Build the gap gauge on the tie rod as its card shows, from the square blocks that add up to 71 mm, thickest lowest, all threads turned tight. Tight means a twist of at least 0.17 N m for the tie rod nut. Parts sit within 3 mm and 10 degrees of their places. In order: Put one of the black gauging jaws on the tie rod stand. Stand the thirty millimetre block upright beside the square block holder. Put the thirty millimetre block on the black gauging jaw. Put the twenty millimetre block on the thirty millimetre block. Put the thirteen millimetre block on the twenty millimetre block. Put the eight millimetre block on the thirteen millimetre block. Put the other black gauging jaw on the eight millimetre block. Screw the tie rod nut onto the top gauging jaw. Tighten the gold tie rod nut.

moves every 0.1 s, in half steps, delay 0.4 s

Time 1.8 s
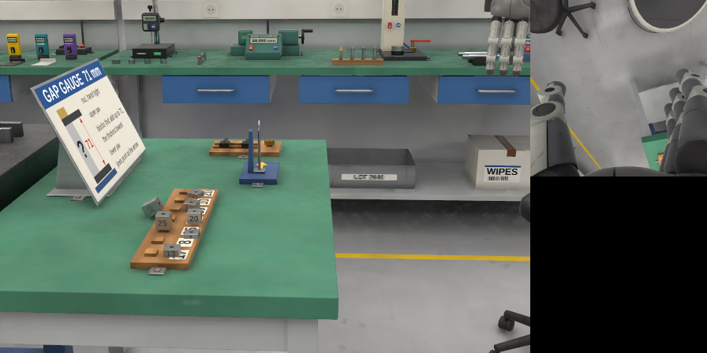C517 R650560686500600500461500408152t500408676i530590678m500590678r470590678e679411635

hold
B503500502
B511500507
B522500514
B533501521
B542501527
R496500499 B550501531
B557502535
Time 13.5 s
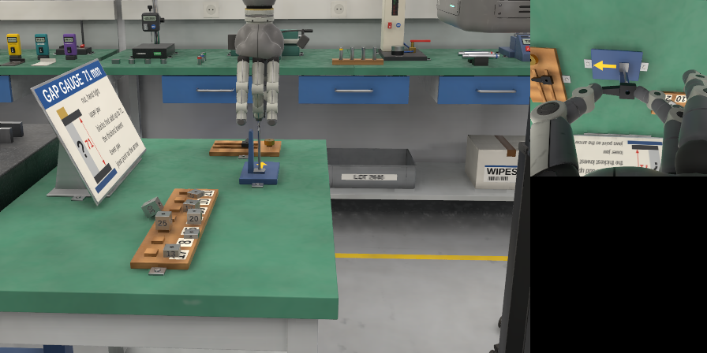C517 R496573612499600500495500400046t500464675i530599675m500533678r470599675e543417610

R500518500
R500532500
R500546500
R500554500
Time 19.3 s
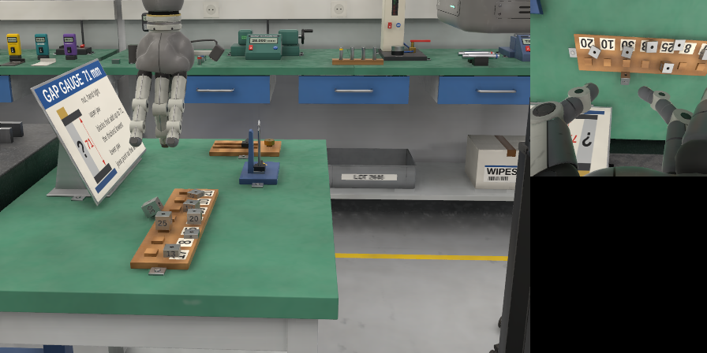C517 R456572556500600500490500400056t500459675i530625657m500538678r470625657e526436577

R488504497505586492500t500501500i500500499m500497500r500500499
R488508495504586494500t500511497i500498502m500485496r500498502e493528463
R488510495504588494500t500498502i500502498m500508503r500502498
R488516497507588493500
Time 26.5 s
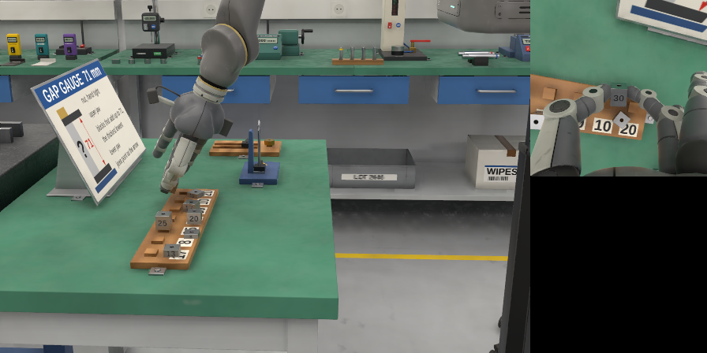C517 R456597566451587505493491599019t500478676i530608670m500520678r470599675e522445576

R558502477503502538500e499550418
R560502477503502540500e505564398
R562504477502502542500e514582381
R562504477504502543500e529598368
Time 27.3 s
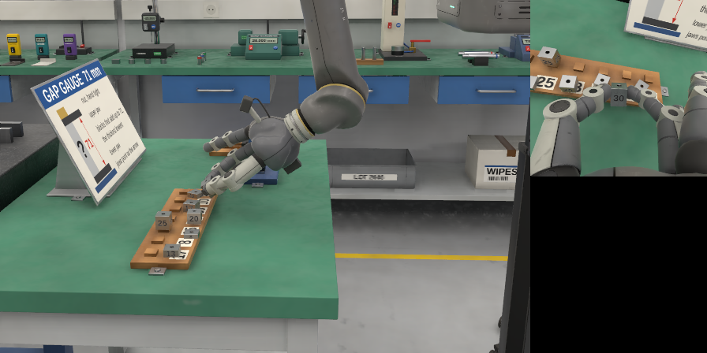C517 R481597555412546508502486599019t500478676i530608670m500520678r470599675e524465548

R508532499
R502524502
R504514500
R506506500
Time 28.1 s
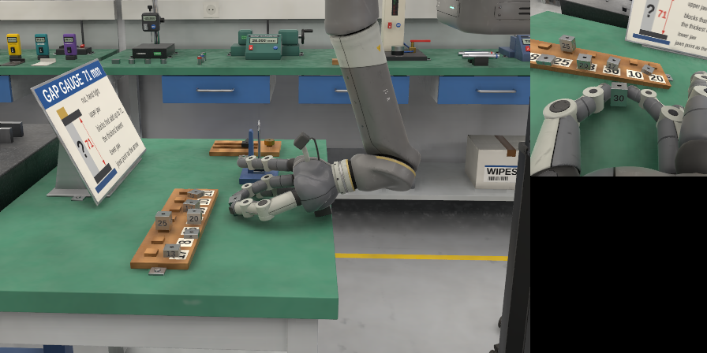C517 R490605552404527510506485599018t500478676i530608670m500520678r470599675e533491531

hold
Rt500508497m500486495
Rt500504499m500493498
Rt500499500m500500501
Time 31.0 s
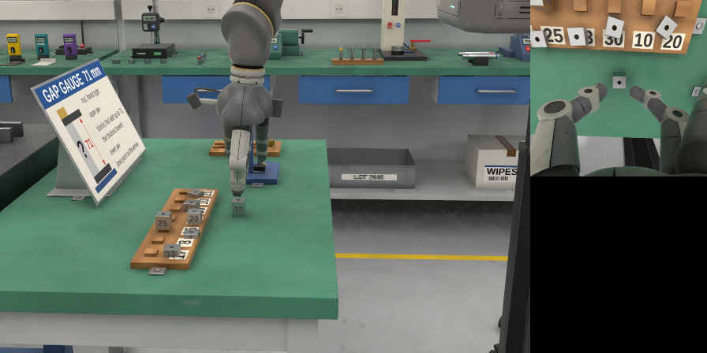C517 R488594552495600500506500600032t500471676i530622659m500527678r470624658e538438543

hold
hold
R500502502
R498512502500498500500
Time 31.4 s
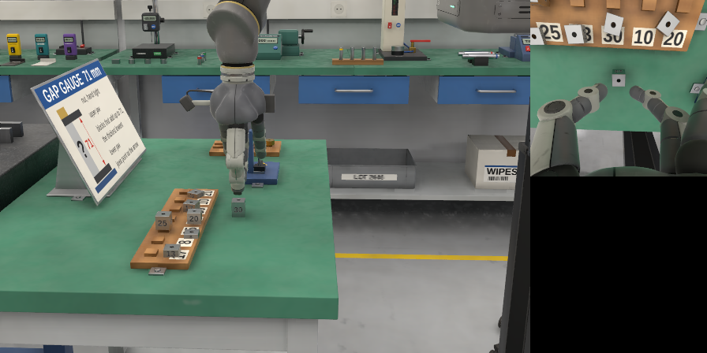C517 R488593552500600500506500600032t500471676i530622659m500527678r470624658e537439543

R496526502500496500500
R496540502500494498500
R496546502
R498534502498498500500
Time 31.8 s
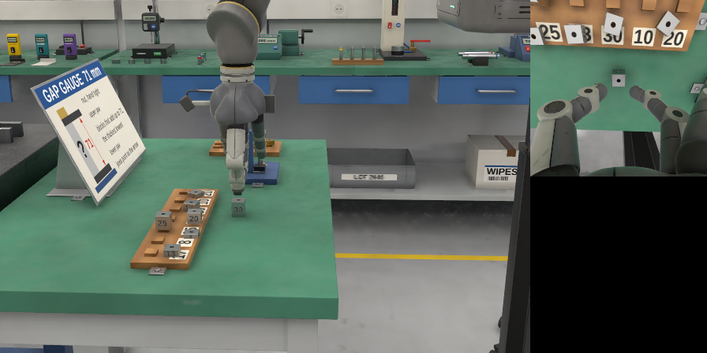C517 R488594552500600500506500600032t500471676i530622659m500527678r470624658e537440543

R500520500
hold
R500502500
hold
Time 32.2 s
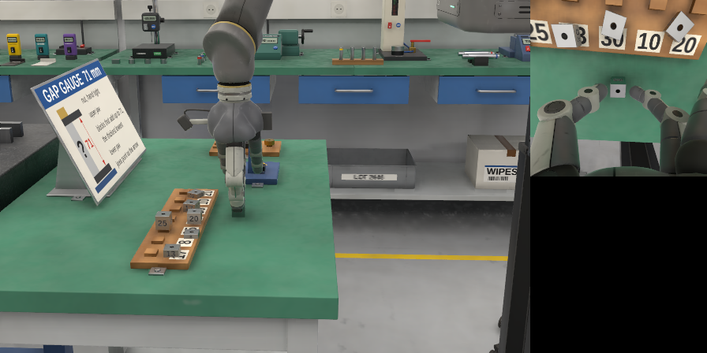C517 R487603552501600500503500600032t500471676i530622659m500527678r470624658e532447544

hold
hold
hold
Rt500505500i500502498m500496500
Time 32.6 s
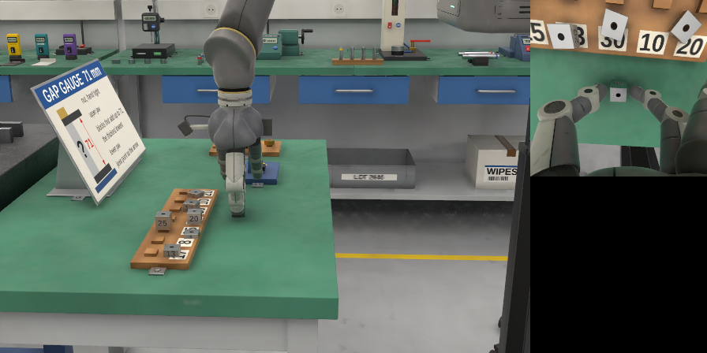C517 R487604552501600499503501600032t500471676i530622659m500527678r470624658e532448544

Rt500506500m500495500
Rm500495500
Rt500506500i500503497m500495500
Rt500501500m500495500
Rt500504499m500495499
Rt500510496i500501499m500485494r500497502
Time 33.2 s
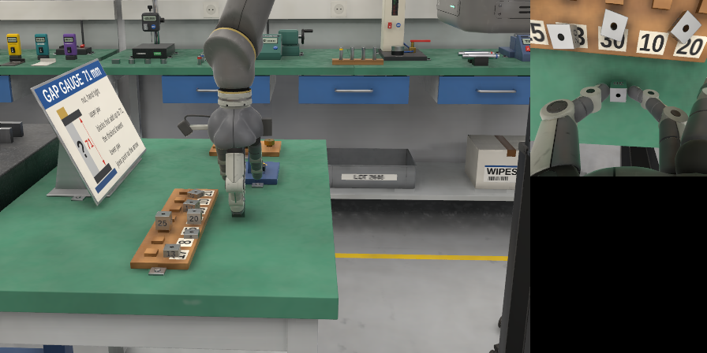C517 R487604552501600499503501600023t500476676i530621660m500522678r470624658e532447545

Rt500518493i500497502m500475489r500494505
Rt500519492i500494505m500472487r500493506
R500488500t500520492i500493505m500472487r500492506
R500472504t500519492i500495503m500471487r500492506
R504448520i500496503r500492506
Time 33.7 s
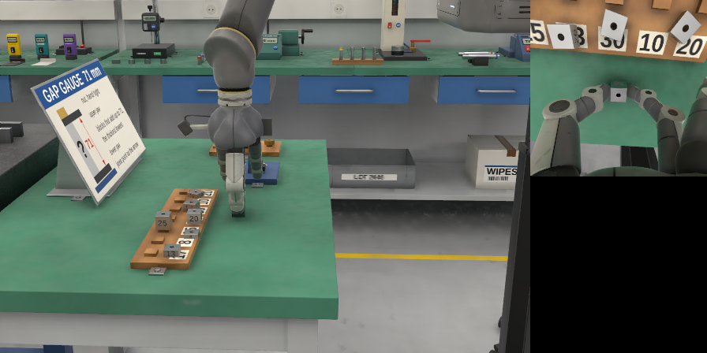C517 R487604552501600499503501600019t500478676i530620661m500520678r470622659e532448544

R508432543i500493504r500492505
R510426569500502500500r500493505
R513426589i500497502
R514426597500502500500i500495502r500497502
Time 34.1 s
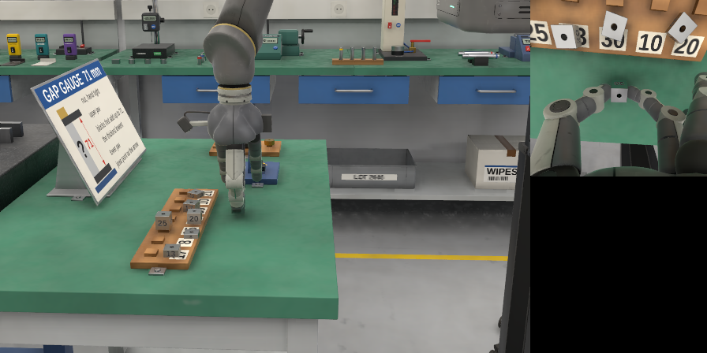C517 R487600553501600499502501600017t500479675i530610668m500520678r470613667e534442546

R516426598i500496502r500502499
R518432600500502498500
R517438604i500496502r500502499
R515454604502502498500
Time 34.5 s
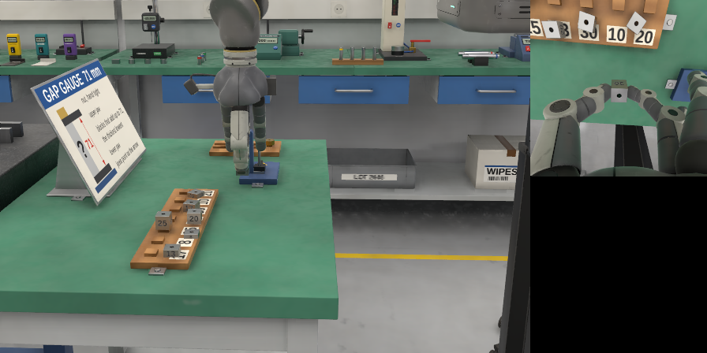C517 R489584569500600499504501600017t500479675i530605672m500520678r470606672e538427557

R514470597
R513492581500502498500i500497501r500500499
R509506561
R505514535500502500500
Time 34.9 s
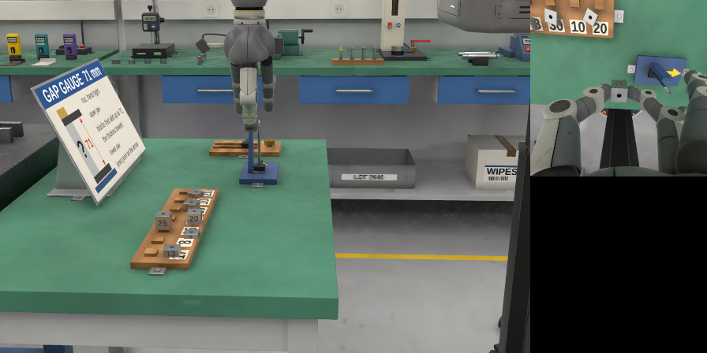C517 R493569592500600499505501600017t500479675i530599675m500520678r470608671e542417570

R501514512
R502510502
R500504502502500500500
hold
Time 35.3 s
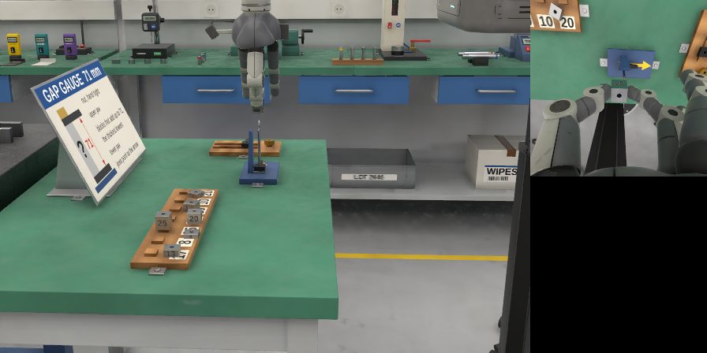C517 R496568608500600499506501600017t500479675i530595676m500520678r470603673e541417579

hold
R502500498
hold
hold
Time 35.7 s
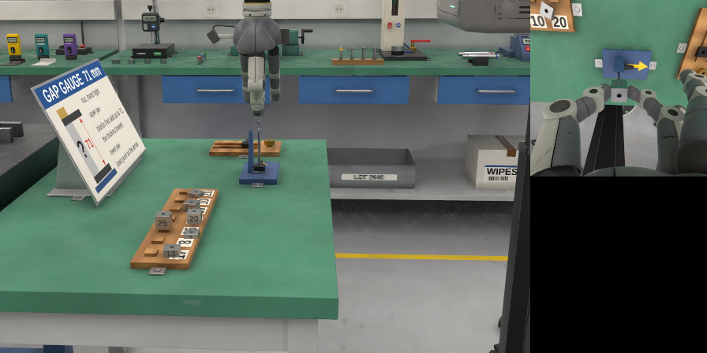C517 R496570609500600500506500600017t500479675i530595676m500520678r470602674e540418579

R500502498502500500500
R500506496504500500500
R500510496504500500500
R500516498
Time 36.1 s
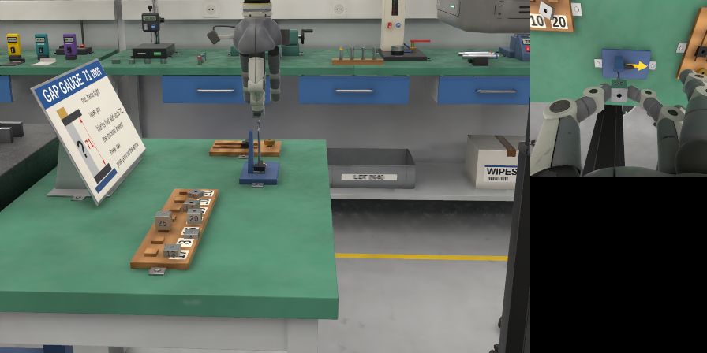C517 R496570609500600500507500600017t500479675i530595676m500520678r470602674e540418579

R500526500
R500536502
R500546500
R500552500
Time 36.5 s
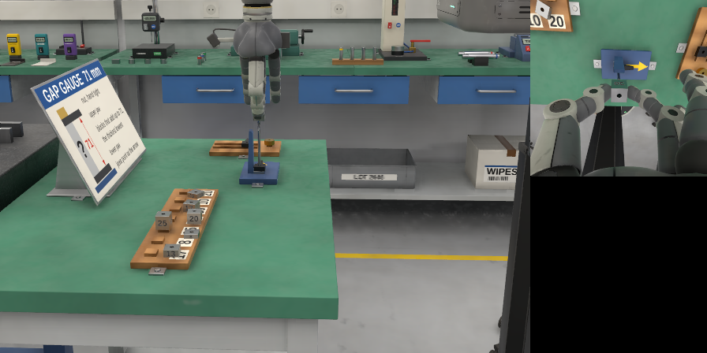C517 R496573608500600502507498600017t500479675i530595676m500520678r470602674e538419577

R500554500
R500552500
R500550500
R500544500
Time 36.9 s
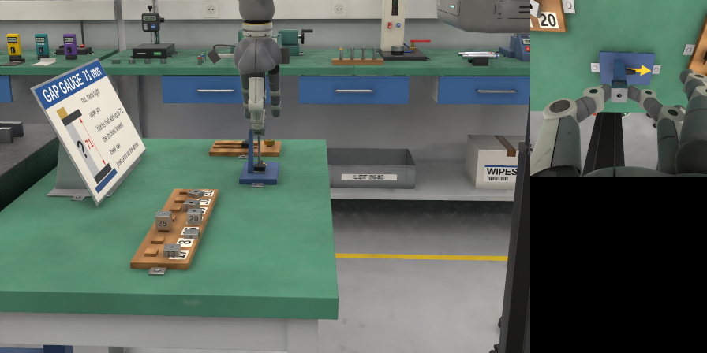C517 R496583608500600502507498600017t500479675i530595676m500520678r470602674e533426579

R500532500
R502518500
R500508500
hold
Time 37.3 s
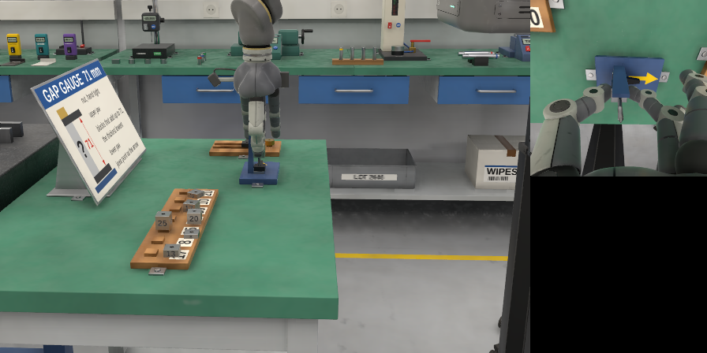C517 R496594608500600502507498600017t500479675i530595676m500520678r470602674e527434583

R500500500
hold
Rt500513495m500477490r500505497
Rt500505499m500492498r500502499
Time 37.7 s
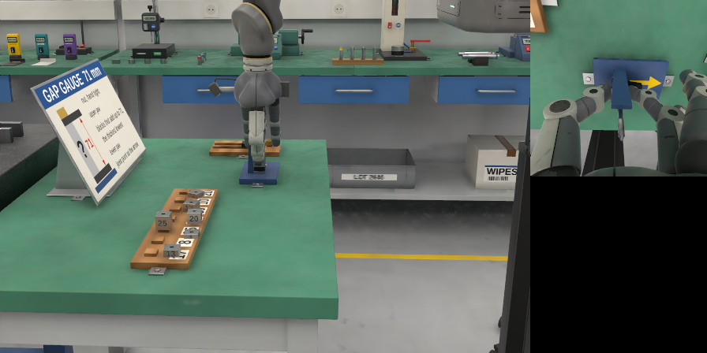C517 R496597608500600502507498600017t500479675i530595676m500520678r470602674e526436584

Rt500499500m500501500r500501500
Rt500498500m500502500r500499500
Rt500497500m500503500
Rt500496500m500503500r500497502
Rt500495500i500514492m500504500r500510494
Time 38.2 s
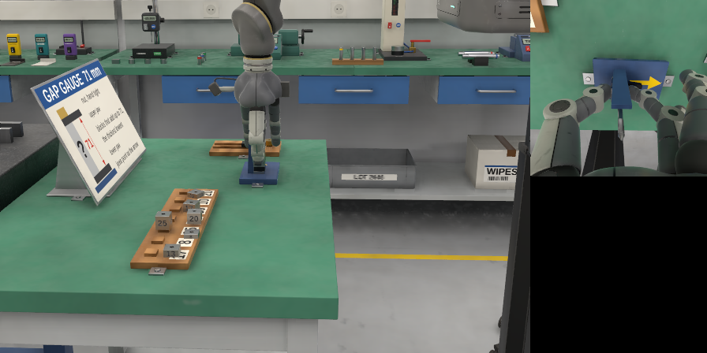C517 R496597608500600502507498600021t500478676i530595676m500522678r470602674e526436584

Ri500520489r500515490
Ri500520488r500518487
Ri500515489r500512491
Rt500499500i500510492r500509493
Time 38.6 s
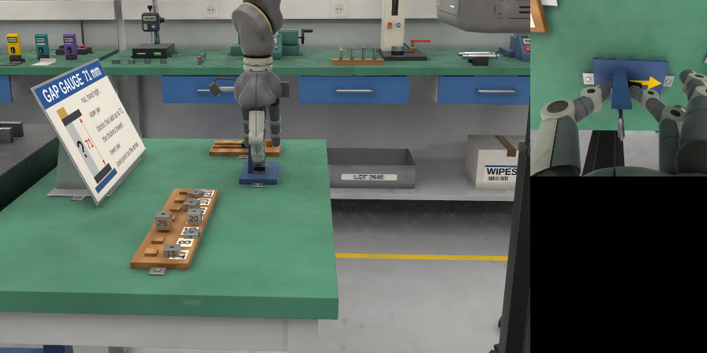C517 R496597608500600502507498600028t500474676i530598675m500525678r470603673e526436584

Rr500505495
R500498500i500503497r500504496
R500488500i500501499r500505496
R500474500i500502498r500503497
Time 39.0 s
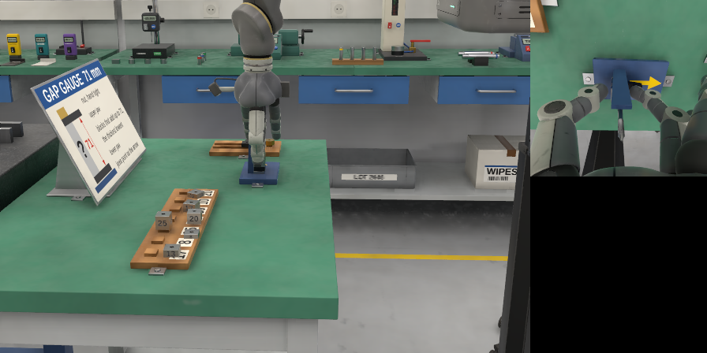C517 R496597608500600502507498600032t500472676i530621660m500527678r470621661e526436584

R500450500i500504496r500504496
R502428500r500502498
R502410500500498498500
R499406494500494498500
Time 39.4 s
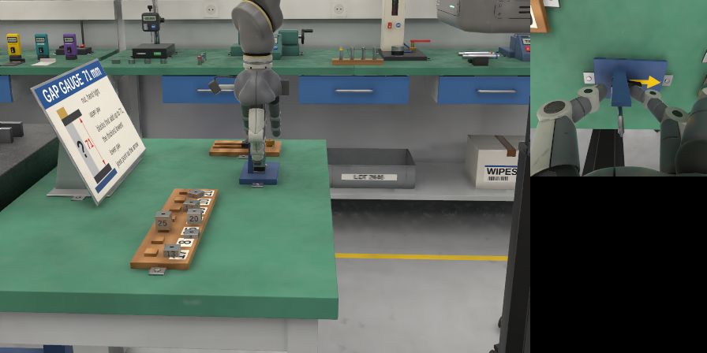C517 R496593608500600502507498600032t500471676i530622659m500527678r470623659e527434583

R485428465500476498500i500503497
R474460432500456498500
R465496411500442498500i500503497
R460524400500434498500
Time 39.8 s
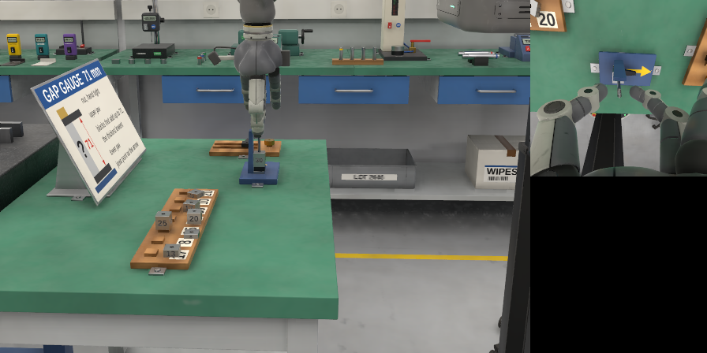C517 R496576607499600502504498600032t500471676i530622659m500527678r470625657e537421578

R460536396498432498500
R460536396498432498500
R460534396498432500500i500503497
R462534397498434500500
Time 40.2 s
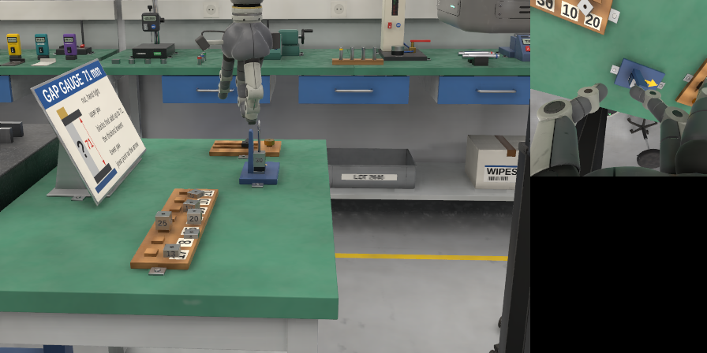C517 R488574586500600502457498590032t500471676i530621660m500527678r470625657e539421570

R462534397498434500500
R460534398498434500500i500503497
R464530405498438502500
R469528415498444502500i500503497
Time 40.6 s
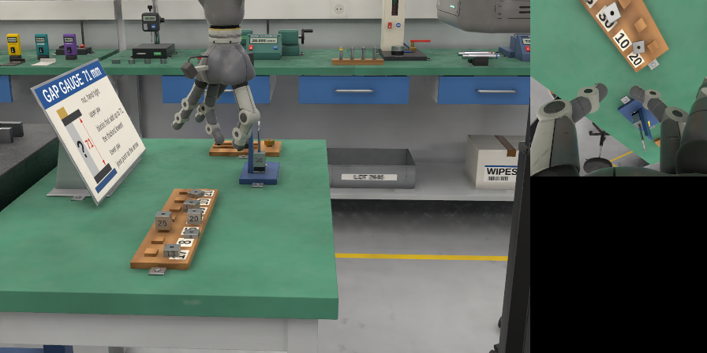C517 R480581566501600501422500562032t500471676i530620661m500527678r470625657e534429562

R476522432498456502500i500503497
R480518448498466502500i500503497
R487512465498478500500i500503497
R492506481500488500500
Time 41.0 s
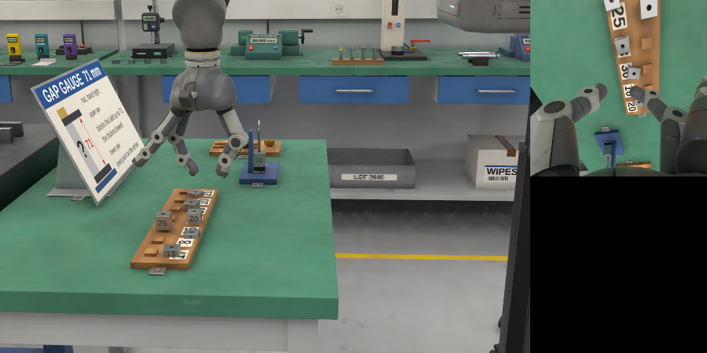C517 R472588545501600501402500518032t500471676i530619662m500527678r470625657e530440556

R497502492500494502500
hold
hold
Ri500506495
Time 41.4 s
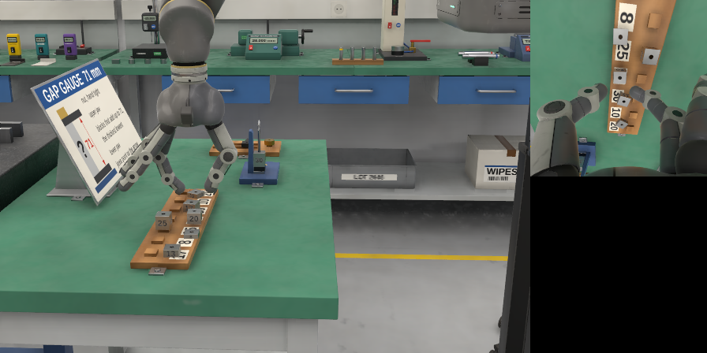C517 R469591536500600501400500498032t500471676i530616665m500527678r470625657e528445553

hold
hold
R498512500i500505496
R498528500i500505496
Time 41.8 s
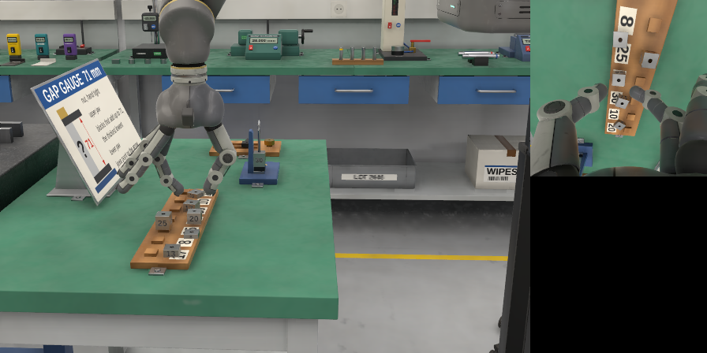C517 R469591536500600500400500498032t500471676i530617664m500527678r470625657e529445553

R500542500500498498500i500505496
R500546500i500504496
R500536500498500500500
R500520500i500503497
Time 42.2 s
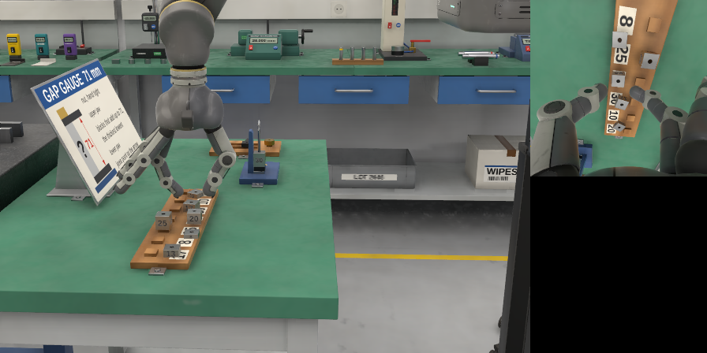C517 R468594536500600500400500498032t500471676i530621660m500527678r470625657e528447553

R500508502
R500502500i500505496
hold
Ri500502498
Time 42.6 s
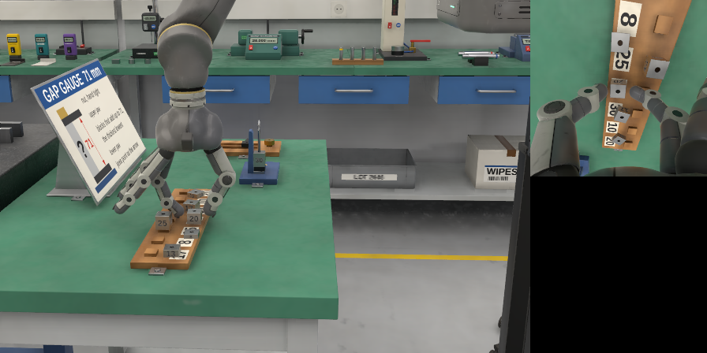C517 R468602536501600500400501498032t500471676i530621660m500527678r470625657e525454553

hold
hold
Rt500505500m500494500
hold
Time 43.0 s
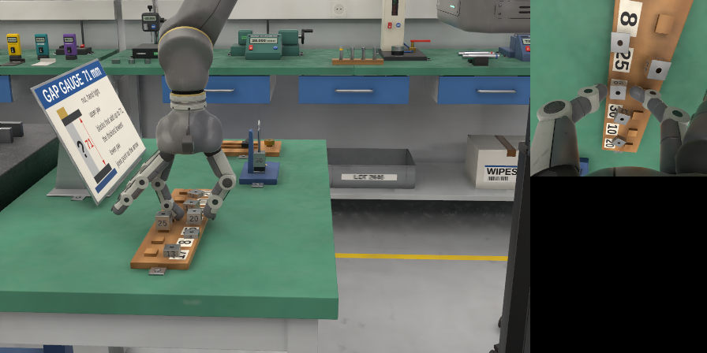C517 R468602536501600500400501498032t500471676i530625657m500527678r470625657e525454553

Rt500505500m500494500
Rt500505500m500494500
Rt500501500m500494500
Rt500503499i500499501m500495498r500499501
Rt500508497i500495505m500487495r500494505
Rt500514495i500493506m500480491r500493506
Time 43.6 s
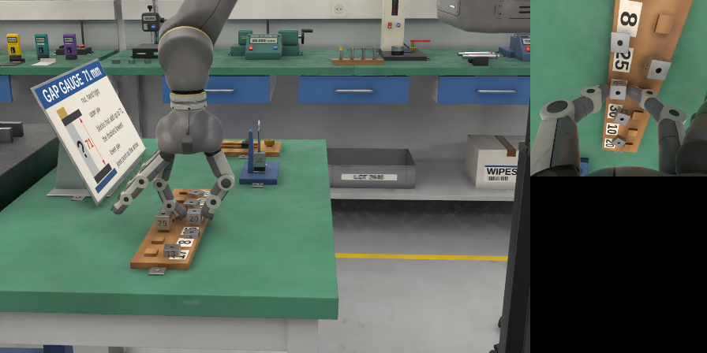C517 R468602536501600500400501498021t500476676i530625657m500521679r470625657e525454553

R500492500t500515494i500492507m500479490r500492506
R500480500t500515495i500491507m500478491r500492506
R505462514500492500500i500493505r500492506
R515444537500478500500t500515495i500494504r500492505
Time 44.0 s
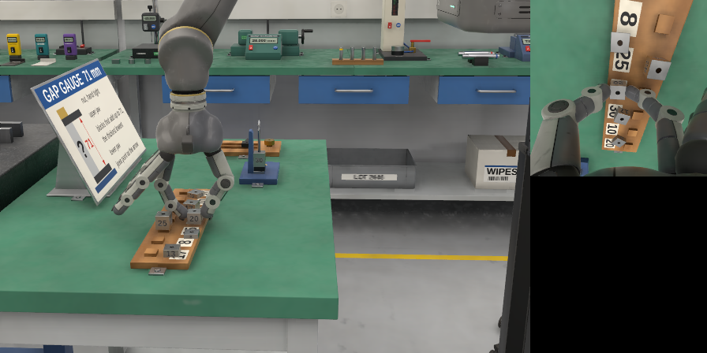C517 R468602536501600500400501498019t500477676i530620661m500519678r470620661e525454553

R525436564500464500500i500496503r500492505
R535438589500450500500i500495503r500492505
R540442604500440498500t500514495i500496502r500492505
R541444606500438498500i500498501r500492504
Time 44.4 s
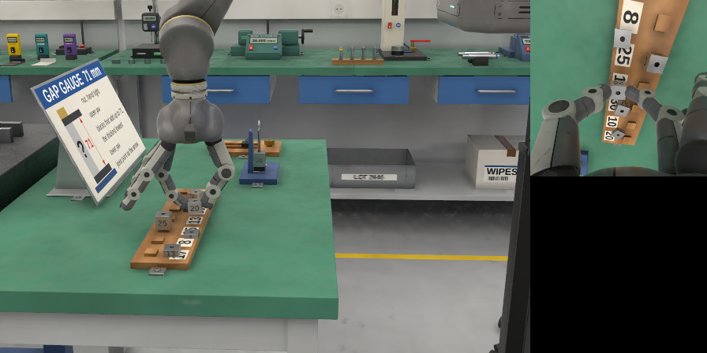C517 R470594540500600500401500490018t500478676i530610669m500519678r470610668e527446557

R541444606500438498500i500497502r500493503
R541444606500438498500i500495502r500495502
R541450608502438498500i500497502r500497502
R541458612502436498500i500498501r500498501
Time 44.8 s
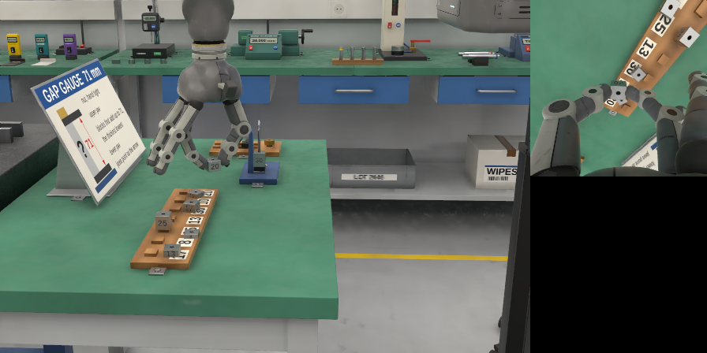C517 R478581561499600500414499449018t500478676i530605672m500519678r470601674e531429575

R541470610500436496500i500497501
R541480606500438496500i500499500
R536492593500446498500i500498501
R528504573500458498500i500496501
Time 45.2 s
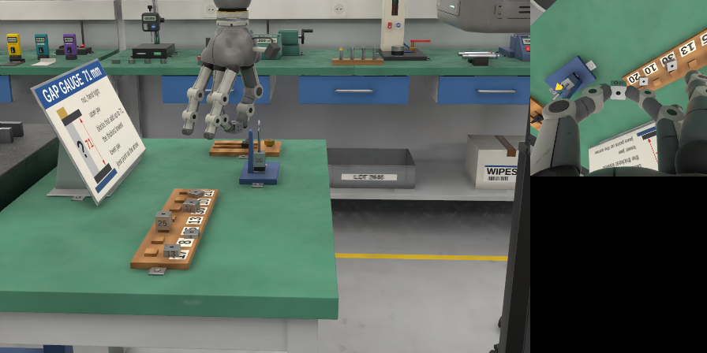C517 R488569588500600500454500411018t500478676i530601674m500519678r470595676e539417595

R518512548500472498500
R508518523500486500500
R501514508
R502508502
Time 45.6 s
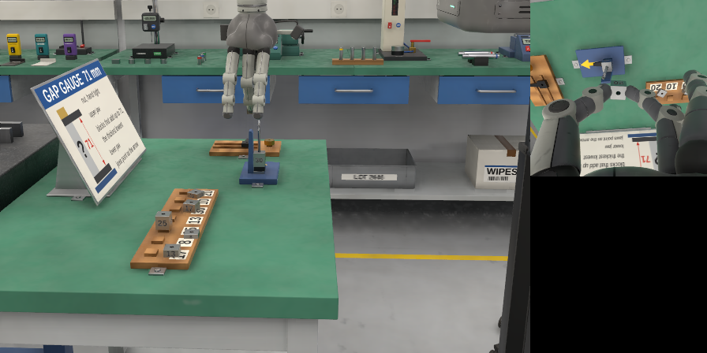C517 R496568606501600500490500400018t500478676i530596675m500519678r470595676e546415611

hold
hold
hold
R500502500498500500500
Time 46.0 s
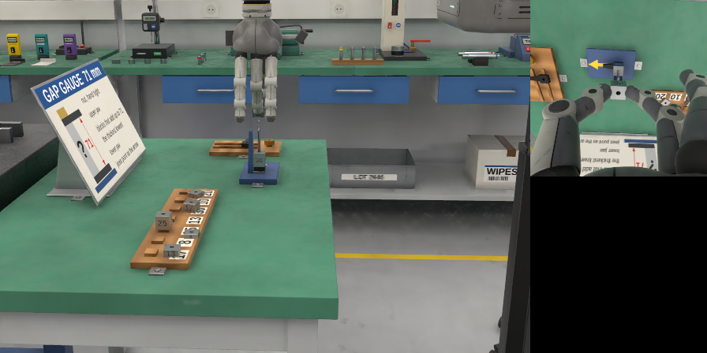C517 R496571608501600500494500400018t500478676i530595676m500519678r470595676e545416614

R500508500
R500512502498500500500
R500516500
R500524498
R500534500
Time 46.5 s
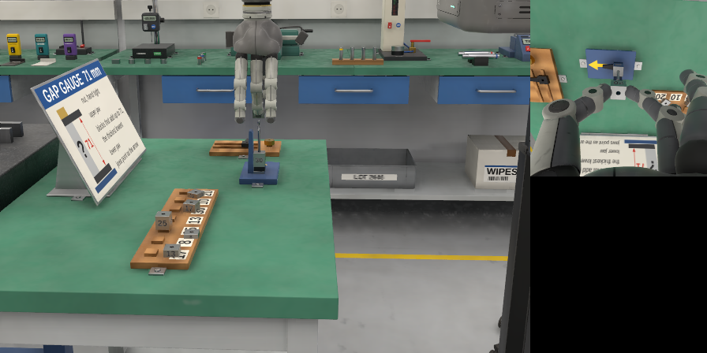C517 R496572608501600499494499400018t500478676i530595676m500519678r470595676e545417615

R500544500
R500548500
R500546500
R500540500
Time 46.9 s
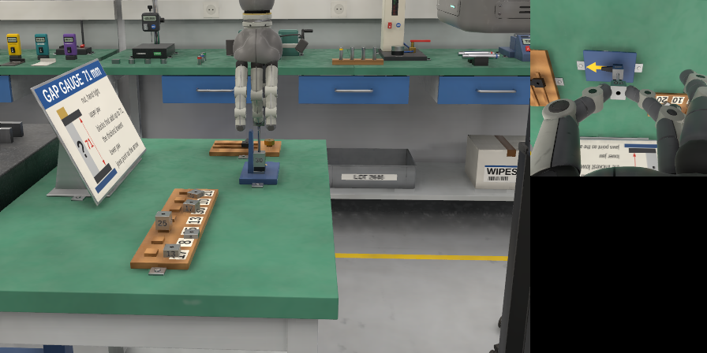C517 R496577608501600499494499400018t500478676i530595676m500519678r470595676e541421616

R500528500
R500518500
hold
hold
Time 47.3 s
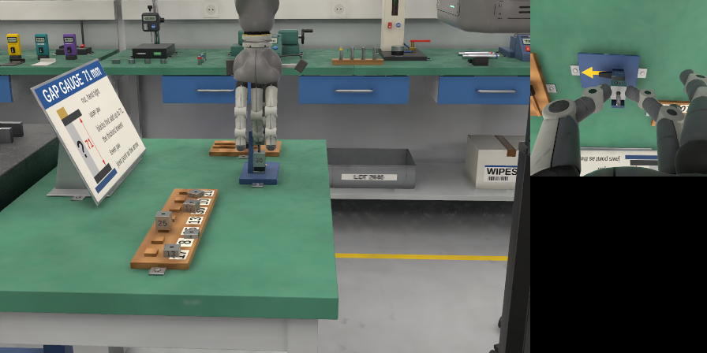C517 R496588608501600499494499400018t500478676i530595676m500519678r470595676e535428615

hold
R502500500t500511496i500499501m500483493
Rt500504499i500499500m500494498
Rt500499500i500500499m500501500
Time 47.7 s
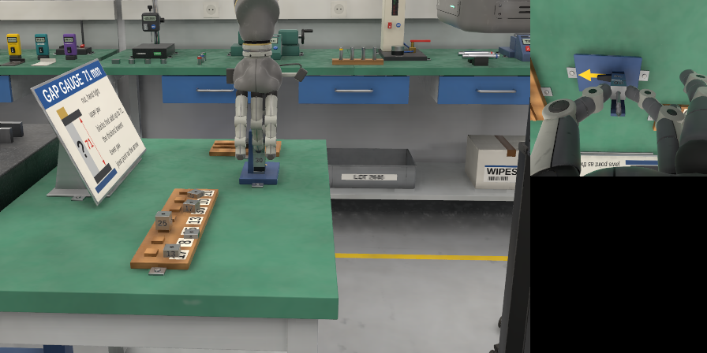C517 R496590608501600499494499400018t500478676i530595676m500519678r470595676e534430615

R500500500t500498500i500501500m500502500
Rt500497500i500501500m500503500
Rt500496500m500503500
Rt500495500i500514493m500505500r500514492
Rt500497500i500517491r500520489
Ri500516490r500520488
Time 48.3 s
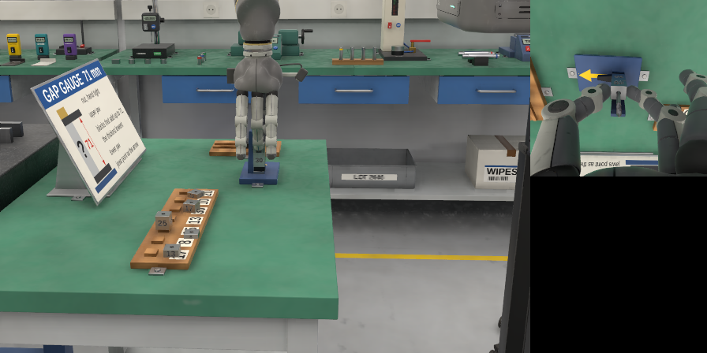C517 R496590608501600499494499400023t500475676i530596675m500522678r470595676e534430615

Ri500515489r500516489
Ri500512490r500510492
Ri500509493r500507494
R500496500
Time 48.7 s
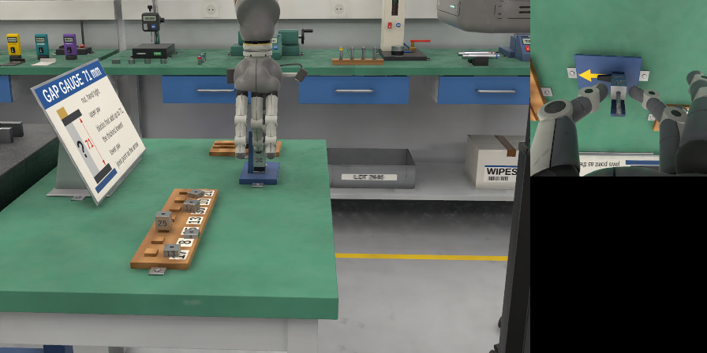C517 R496590608501600499494499400031t500471676i530609669m500526678r470610668e534430615

R500486500
R500470500
R500440500
R498418496
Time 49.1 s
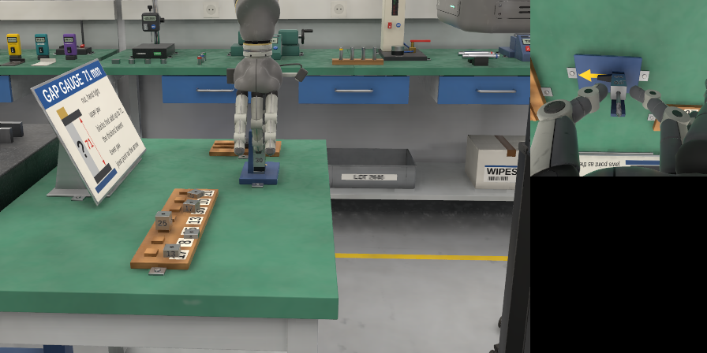C517 R496590608501600499494499400032t500471676i530624657m500527678r470624658e534430615

R492418471
R483434440
R471474409500498498500
R463512387
